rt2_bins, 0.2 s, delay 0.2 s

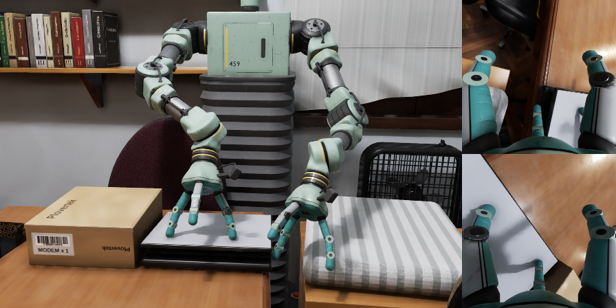R 714 -50 874, 60 2 -80, 43 -85 30, 142, tips 0 -82 147, 71 41 147, -71 41 147. L 726 153 839, 63 -29 -72, 55 -49 68, 142, tips 0 82 147, 71 -41 147, -67 -44 147. Camera 1609 131 1261, -96 -12 -23, -12 99 0

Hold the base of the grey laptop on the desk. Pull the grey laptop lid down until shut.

0 128 127 127 128 128 128 0 128 128 128 128 128 128 128 128 128 128 128 128 128 128 128 0 128 128 128 128 128 128 127 128 127
